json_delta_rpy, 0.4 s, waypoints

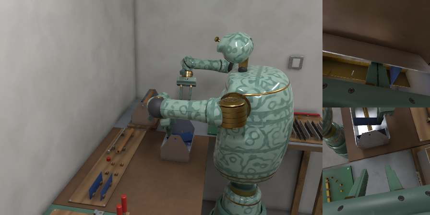R 402 -314 191, -9 47 -88, 99 17 -1, 38. L 407 -79 44, -22 -4 -98, 17 -99 0, 1. Base. Camera -59 1295 786, 33 -87 -37, -93 -36 1

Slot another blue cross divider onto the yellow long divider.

{"right": {"position": {"x": 0.4, "y": -0.1, "z": -0.1}}, "left": {"position": {"x": -0.7, "y": 0.7, "z": -6.1}, "rotation": {"roll": 0.1, "pitch": -0.9, "yaw": -0.1}, "grip": 0.00}, "base": {"forward": 0.1, "left": -0.1, "turn_left": 0.0}}
